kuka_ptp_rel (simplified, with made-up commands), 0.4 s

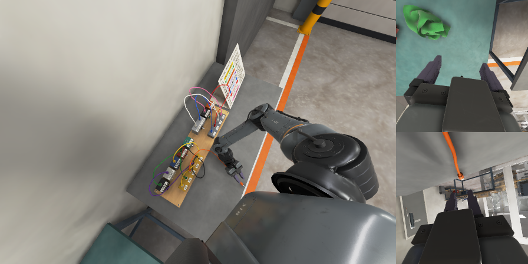R joints 32 38 -102 79 -72 5 135, 30 -253 72, -81 10 -57, -11 -99 0, 28. L joints -2 3 67 102 13 -104 -79, 167 627 223, 0 0 -100, 0 -100 0, 94. Torso joints 728. Base. Head -45 68. Camera 200 -40 975, 26 -26 -93, -71 -71 0

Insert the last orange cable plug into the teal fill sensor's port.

R: PTP_REL {A1 -0.54, A2 -1.15, A3 -0.10, A4 -2.36, A5 0.37, A6 0.36, A7 -0.57}
L: PTP_REL {A1 0.04, A2 0.10, A3 0.00, A4 -0.06, A5 0.00, A6 -0.01, A7 0.01}
